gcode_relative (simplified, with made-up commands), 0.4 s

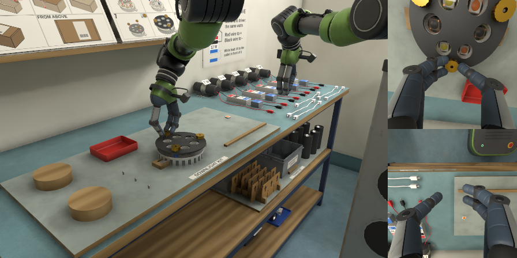R 298 -424 156, 0 0 -100, -8 100 0, 36, tips 0 -27 146, 12 26 147, -12 26 147. L 482 -5 78, 1 -2 -100, -7 100 -3, 15, tips 0 18 144, 12 -15 146, -12 -15 146. Base. Camera -129 582 425, 60 -71 -38, -76 -65 0

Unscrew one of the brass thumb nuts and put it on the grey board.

T1 G91 G1 X0.0 Y0.0 Z0.0 A0.0 B0.0 C0.0 S36.0
T2 G91 G1 X-1.4 Y-1.5 Z-0.3 A0.1 B-0.1 C50.7 S0.4
